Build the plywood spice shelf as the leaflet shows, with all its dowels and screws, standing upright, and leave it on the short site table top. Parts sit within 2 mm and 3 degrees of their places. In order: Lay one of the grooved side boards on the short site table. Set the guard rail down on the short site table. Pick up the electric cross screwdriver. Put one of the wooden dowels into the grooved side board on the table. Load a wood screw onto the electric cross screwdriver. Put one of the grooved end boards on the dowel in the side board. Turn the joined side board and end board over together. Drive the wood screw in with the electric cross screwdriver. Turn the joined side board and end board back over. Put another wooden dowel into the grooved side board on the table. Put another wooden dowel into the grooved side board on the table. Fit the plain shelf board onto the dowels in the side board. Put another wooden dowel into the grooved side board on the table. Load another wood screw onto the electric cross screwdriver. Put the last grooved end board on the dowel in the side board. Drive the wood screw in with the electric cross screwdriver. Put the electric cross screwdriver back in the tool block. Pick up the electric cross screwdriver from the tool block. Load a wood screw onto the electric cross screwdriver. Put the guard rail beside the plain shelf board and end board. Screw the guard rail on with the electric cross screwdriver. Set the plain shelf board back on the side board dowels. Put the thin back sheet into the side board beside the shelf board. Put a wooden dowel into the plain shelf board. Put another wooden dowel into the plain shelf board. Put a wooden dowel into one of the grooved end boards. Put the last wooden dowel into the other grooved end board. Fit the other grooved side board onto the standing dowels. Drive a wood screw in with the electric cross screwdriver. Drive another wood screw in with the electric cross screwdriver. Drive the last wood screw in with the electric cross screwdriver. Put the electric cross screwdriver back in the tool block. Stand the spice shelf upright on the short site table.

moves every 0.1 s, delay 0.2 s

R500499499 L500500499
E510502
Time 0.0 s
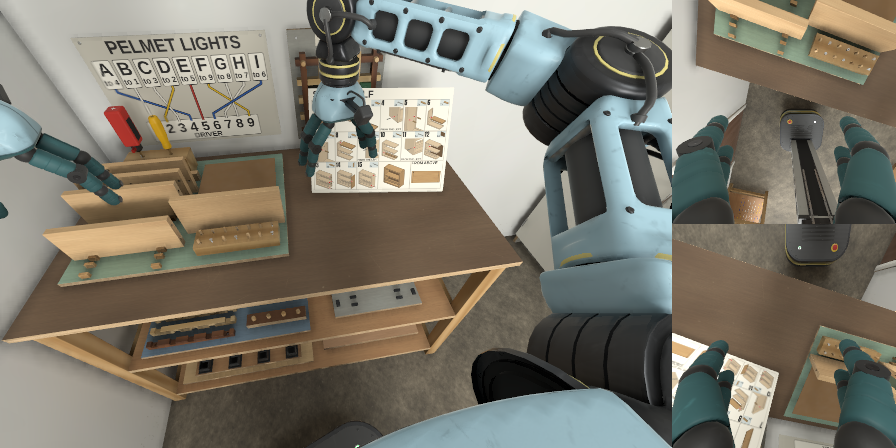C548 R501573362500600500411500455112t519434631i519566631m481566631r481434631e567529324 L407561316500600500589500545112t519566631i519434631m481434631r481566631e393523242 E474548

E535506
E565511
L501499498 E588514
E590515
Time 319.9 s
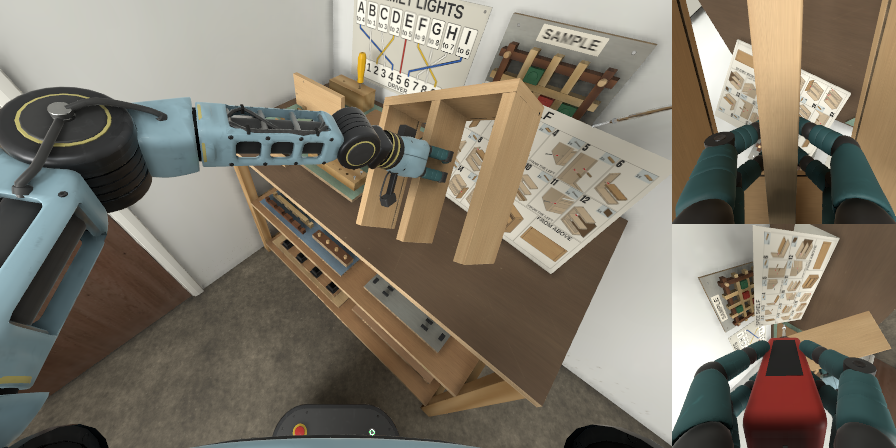C552 R600527313499571571450561438029t519478629i519523630m481526630r481475630e627549237 L549589356578553533441544568010t519512629i519486630m481486630r481513630e438541304 E500552

Ri503448457m503446456r503554457 L496520498532506485500
Ri503448457m503446456r503554457 L495538500528503486500
Ri503448457m503446456r503554457 L496548499521501487500
Ri503448457m503446456r503554457 L498547497516500489500
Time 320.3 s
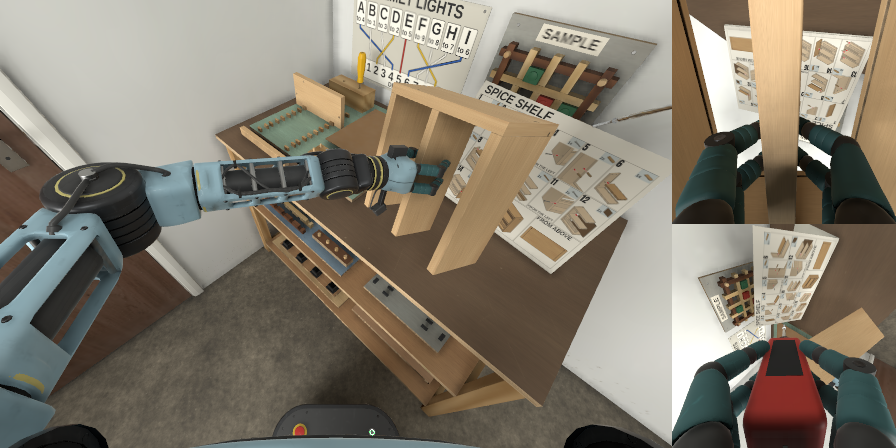C552 R600527313499571571450561438029t519478629i519523630m481526630r481475630e627549237 L549590356590525536458519589010t519512629i519486630m481486630r481513630e430565302 E500552

Ri503448457m503446456r503554457 L499531496510500492500
Ri503448457m503446456r503554457 L499514496
Ri503448457m503446456r503554457
Ri503448457m503446456r503554457
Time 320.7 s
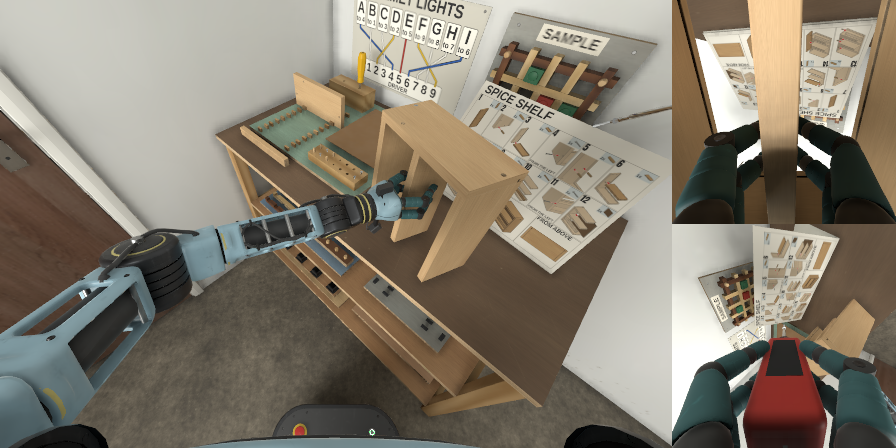C552 R600527313499571571450561438029t519478629i519523630m481526630r481475630e627549237 L548605357592503538462501592010t519512629i519486630m481486630r481513630e434586294 E500552

Ri503448457m503446456r503554457
Ri503448457m503446456r503554457
Ri503448457m503446456r503554457
Ri503448457m503446456r503554457
Ri503448457m503446456r503554457 L499497497
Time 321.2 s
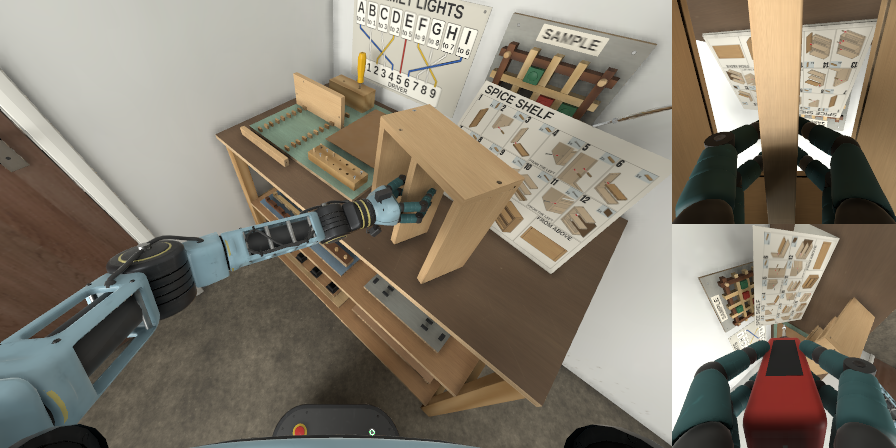C552 R600527313499571571450561438029t519478629i519523630m481526630r481475630e627549237 L548608357592500538462500592010t519512629i519486630m481486630r481513630e435587294 E500552

Ri503448457m503446456r503554457 L498499498
Ri503448457m503446456r503554457 L498501498
Ri503448457m503446456r503554457 L499504498501500500500
Ri503448457m503446456r503554457 L499505497
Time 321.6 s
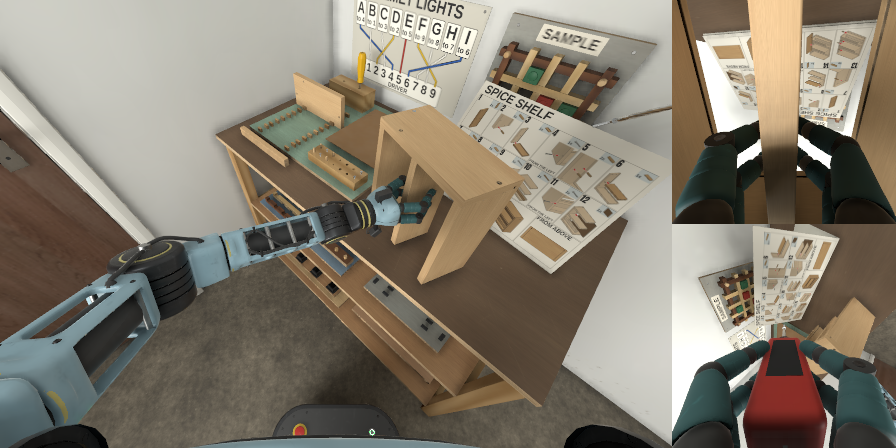C552 R600527313499571571450561438029t519478629i519523630m481526630r481475630e627549237 L548608357592500538462500592010t519512629i519486630m481486630r481513630e435588294 E500552

Ri503448457m503446456r503554457 L499505497
Ri503448457m503446456r503554457 L498504498501500500500
Ri503448457m503446456r503554457 L499503498
Ri503448457m503446456r503554457 L499502498
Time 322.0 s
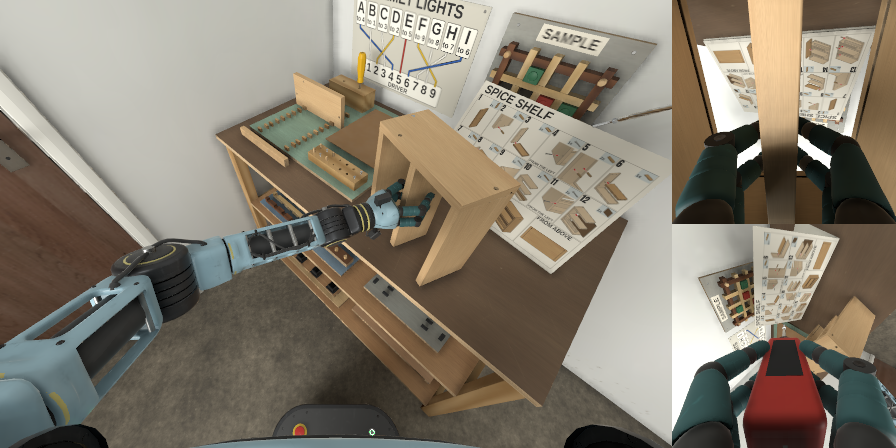C552 R600527313499571571450561438029t519478629i519523630m481526630r481475630e627549237 L548611356592500538462499592010t519512629i519486630m481486630r481513630e436589293 E500552

Ri503448457m503446456r503554457
Ri503448457m503446456r503554457
Ri503448457m503446456r503554457
Ri503448457m503446456r503554457
Ri503448457m503446456r503554457
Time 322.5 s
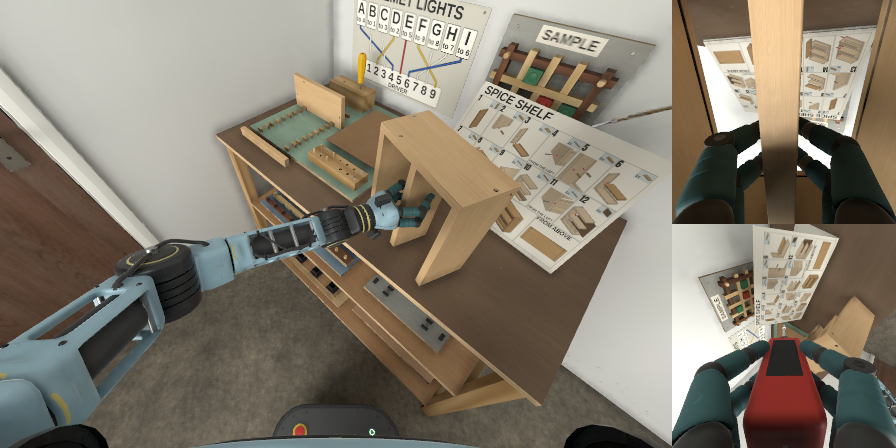C552 R600527313499570571450561438029t519478629i519523630m481526630r481475630e628549238 L548611357592499538462499592010t519512629i519486630m481486630r481513630e437589294 E500552

Ri503448457m503446456r503554457
Ri503448457m503446456r503554457
Ri503448457m503446456r503554457
Ri503448457m503446456r503554457 L498503499t499471482i500542468m500541468r500458467
Ri503448457m503446456r503554457 Lt500489495i500517492m500517492r500483492
Ri503448457m503446456r503554457 Lt500501500i500499500m500499500r500501500
Ri503448457m503446456r503554457 Lt501503500i500497500m500497500r500503500
Ri503448457m503446456r503554457 Lt500505500i500495500m500496500r500505500
Ri503448457m503446456r503554457 Lt500507500i500494500m500494500r500507500
Ri503448457m503446456r503554457 Lt500507501i500494500m500494500r500507500
Ri503448457m503446456r503554457 Li500497500m500496500r500505500
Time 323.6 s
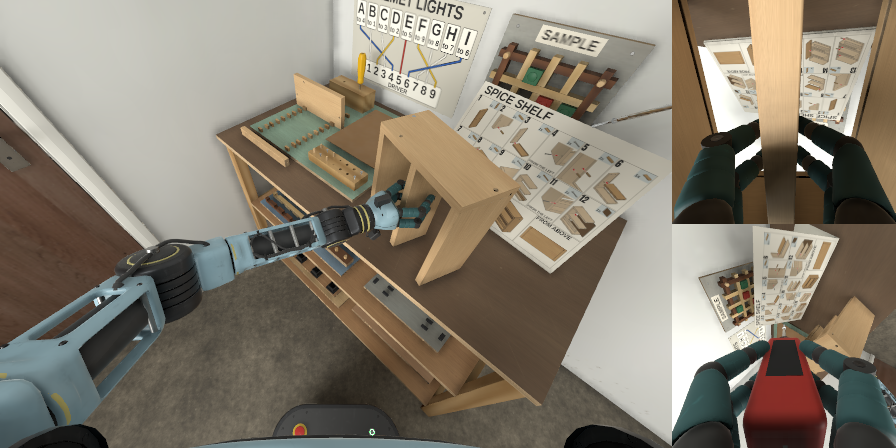C552 R600527314499570571450561438029t519478629i519523630m481526630r481475630e628549238 L548612357592499538462499592016t519515630i519482631m481483631r481516631e438589294 E500552

Ri503448457m503446456r503554457 L498499498t500502501
Ri503448457m503446456r503554457 L493499496
Ri503448457m503446456r503554457 L486499493
Ri503448457m503446456r503554457 L476499489
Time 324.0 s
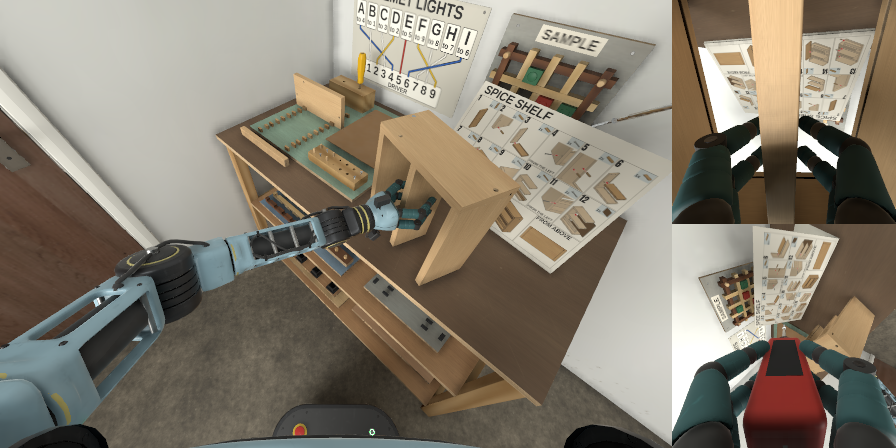C552 R600527313499570571450561438029t519478629i519523630m481526630r481475630e628549238 L548612357592500538462499592029t519522631i519477631m481477631r481523631e437589293 E500552

Ri503448457m503446456r503554457 L468499486
Ri503448457m503446456r503554457 L463499483
Ri503448457m503446456r503554457 L463499483
Ri503448457m503446456r503554457 L468499485e469497491
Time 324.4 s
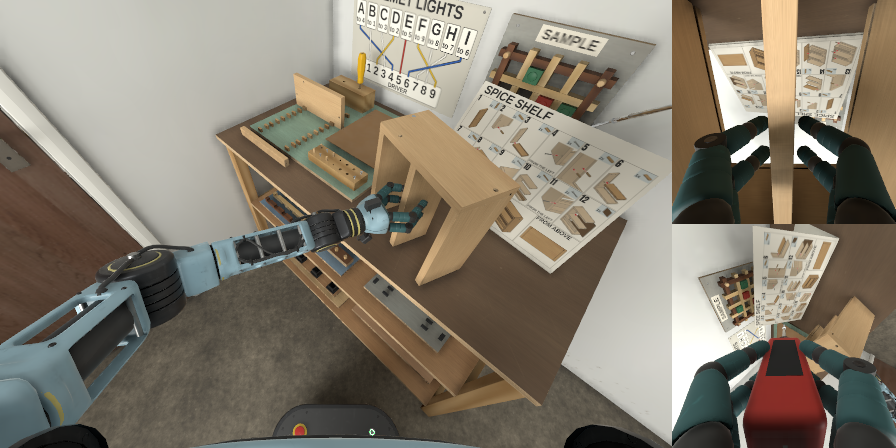C552 R600527313499570571450561438029t519478629i519523630m481526630r481475630e627549238 L541612354592500539462499592029t519522631i519477631m481477631r481523631e429590291 E500552

Ri503448457m503446456r503554457 L475499489
Ri503448457m503446456r503554457 L485500493
Ri503448457m503446456r503554457
Ri503448457m503446456r503554457
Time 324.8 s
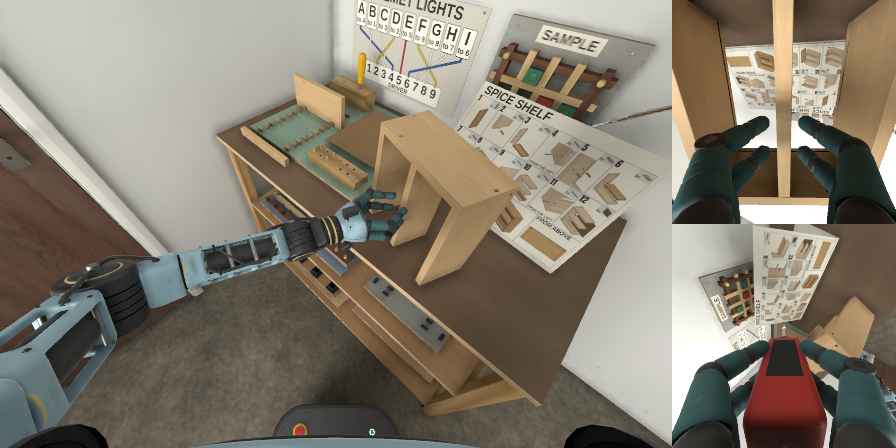C552 R600527313499570571450561438029t519478629i519523630m481526630r481475630e628549238 L531612349592500539461499592029t519522631i519477631m481477631r481523631e418591288 E500552

Ri503448457m503446456r503554457
Ri503448457m503446456r503554457
R497497498500499500500i503448457m503446456r503554457
R490491499502495501500i503448457m503446456r503554457
